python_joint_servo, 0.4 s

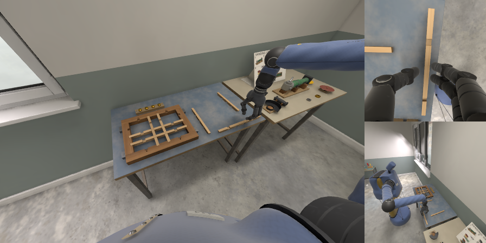R joints 121 61 -132 109 -72 10 -65, 676 -491 78, -2 0 -100, -95 -32 2, 24, tips 0 -24 177, 15 23 178, -15 23 178. Torso joints 630. Base. Head -5 47. Camera 134 -15 644, 67 -5 -74, -8 -100 -1
arm.servo_j([2.114, 1.063, -2.312, 1.898, -1.262, 0.171, -1.130])
arm.gripper.move(0.024)
arm.move_thumb(0.000, -0.024, 0.177)
arm.move_index(0.015, 0.023, 0.178)
arm.move_middle(-0.015, 0.023, 0.178)
torso.move(0.630)
base.move(0.000, 0.000, 0.000)
head.move(-0.085, 0.824)

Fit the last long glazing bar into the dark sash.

arm.servo_j([2.087, 1.093, -2.326, 1.848, -1.249, 0.142, -1.204])
arm.move_middle(-0.015, 0.022, 0.178)
